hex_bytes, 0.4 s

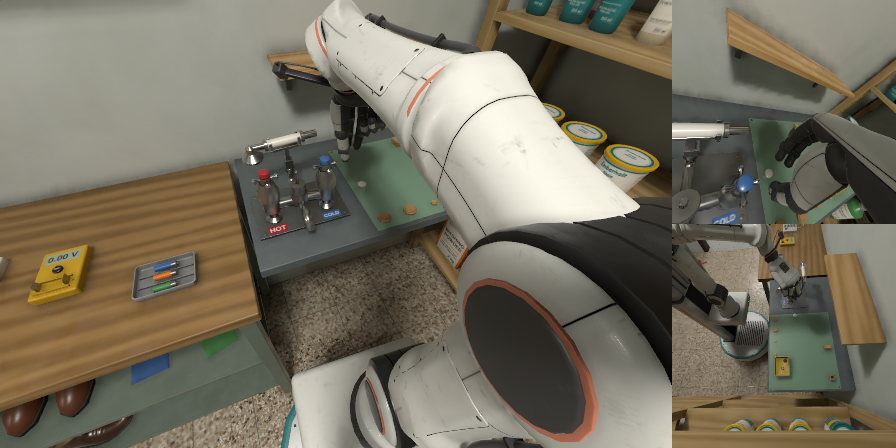R 32 377 581, 0 100 1, 33 -1 94, 35, tips 21 39 177, 33 94 178, 9 95 178, -14 57 94, -30 55 85. Base. Head -17 49. Camera 1416, 0 75 66, 100 0 0

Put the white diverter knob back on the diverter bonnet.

6DAA5FB7783D7F27D5BD8800800800800800800800800800800800800800800800800800800800800
